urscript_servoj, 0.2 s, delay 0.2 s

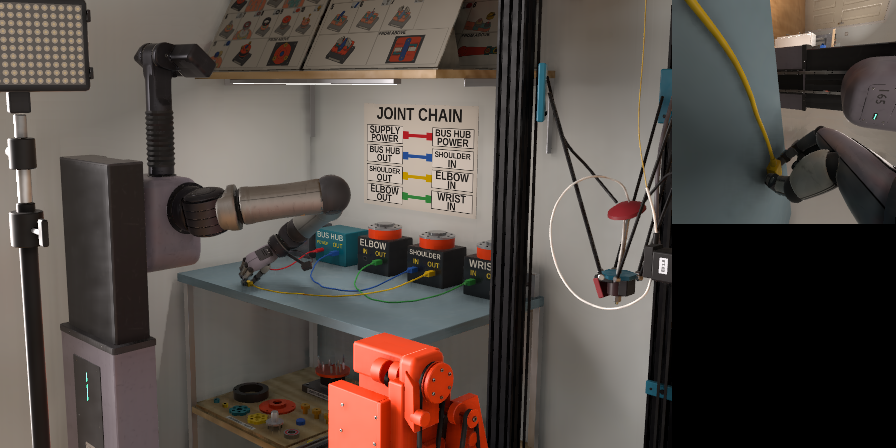R joints 103 43 58 116 147 57 30, 311 12 872, 4 62 -78, -100 6 0, 4, tips 12 27 104, 13 50 105, 5 37 59, -8 33 53. Torso joints 734. Base. Camera -1001 -1725 1401, 67 72 -17, 73 -68 0
servoj([1.8018, 0.7529, 1.0049, 2.0326, 2.5712, 0.9870, 0.5247])
rq_move(241)
set_thumb([0.012, 0.027, 0.104])
set_index([0.013, 0.050, 0.105])
set_middle([0.005, 0.037, 0.059])
set_ring([-0.008, 0.033, 0.053])
set_torso([0.734])
set_base([0.000, 0.000, 0.0000])

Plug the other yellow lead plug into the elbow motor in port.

servoj([1.8752, 0.8093, 1.0227, 2.0663, 2.6081, 0.9884, 0.6010])
rq_move(255)
set_thumb([0.014, 0.040, 0.100])
set_index([0.015, 0.036, 0.100])
set_middle([0.005, 0.037, 0.056])
set_ring([-0.008, 0.034, 0.051])
